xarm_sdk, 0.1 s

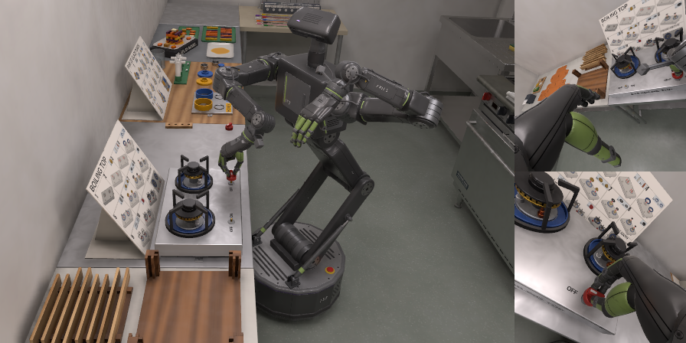R 460 127 115, -1 -1 -100, 87 -49 0, 6, tips 15 35 124, 24 56 126, 6 58 125, -10 42 56, -22 42 51. L 333 376 353, 0 0 -100, -100 0 0, 96, tips 15 12 123, 21 -106 124, 4 -106 125, -13 -107 122, -28 -104 102. Base. Camera 1195 1351 1060, -48 -69 -55, -84 54 5
right.set_servo_cartesian([459.7, 126.9, 115.3, -179.9, 0.6, 60.4])
right.set_gripper_position(57)
right.move_thumb(14.9, 35.4, 124.4)
right.move_index(24.2, 56.2, 125.8)
right.move_middle(5.8, 57.5, 125.2)
right.move_ring(-9.9, 42.0, 56.3)
right.move_little(-21.7, 41.8, 51.0)
left.set_servo_cartesian([332.9, 376.0, 352.6, 179.9, -0.1, -90.0])
left.set_gripper_position(850)
left.move_thumb(15.0, 12.0, 123.1)
left.move_index(21.1, -105.7, 124.2)
left.move_middle(4.0, -106.2, 125.3)
left.move_ring(-12.6, -106.9, 121.5)
left.move_little(-28.2, -104.4, 102.2)
base.move(0.0, 0.0, 0.0)

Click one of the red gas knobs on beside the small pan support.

right.set_servo_cartesian([460.8, 126.5, 114.9, -180.0, 0.3, 60.5])
right.set_gripper_position(0)
right.move_thumb(17.7, 58.0, 115.1)
right.move_index(21.3, 43.5, 120.9)
right.move_middle(5.1, 47.2, 120.3)
right.move_ring(-10.0, 42.2, 56.2)
right.move_little(-21.3, 41.8, 50.9)
left.set_servo_cartesian([332.8, 375.2, 352.9, 179.9, -0.1, -90.0])
base.move(0.2, 0.1, 0.0)
